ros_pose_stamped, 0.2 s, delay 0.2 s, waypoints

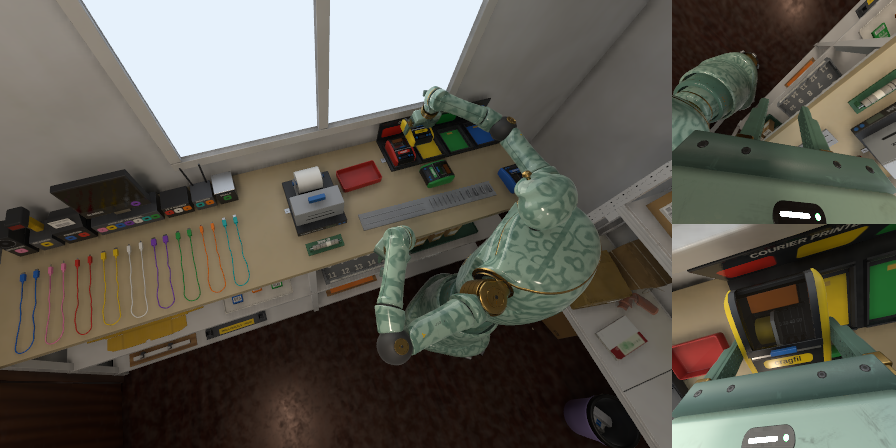R 654 -304 991, 18 -9 -98, -51 -86 -1, 107. L 374 294 998, -1 0 -100, 100 3 -1, 43. Base. Camera 284 716 2043, 28 -36 -89, -75 -66 3
right_pose: {position: {x: 0.6543, y: -0.3038, z: 0.9909}, orientation: {x: 0.960, y: -0.263, z: 0.099, w: 0.022}}
right_gripper: {position: 0.1072}
left_pose: {position: {x: 0.3743, y: 0.2943, z: 0.9978}, orientation: {x: -0.696, y: -0.718, z: 0.002, w: 0.002}}
left_gripper: {position: 0.0427}
base: {forward: 0.0000, left: 0.0000, turn_left: 0.000}

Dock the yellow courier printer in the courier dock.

right_pose: {position: {x: 0.6547, y: -0.3036, z: 0.9915}, orientation: {x: 0.960, y: -0.260, z: 0.098, w: 0.023}}
right_gripper: {position: 0.0980}
left_pose: {position: {x: 0.3746, y: 0.2943, z: 0.9977}, orientation: {x: -0.694, y: -0.720, z: 0.001, w: -0.001}}
base: {forward: -0.0322, left: -0.0578, turn_left: -0.001}
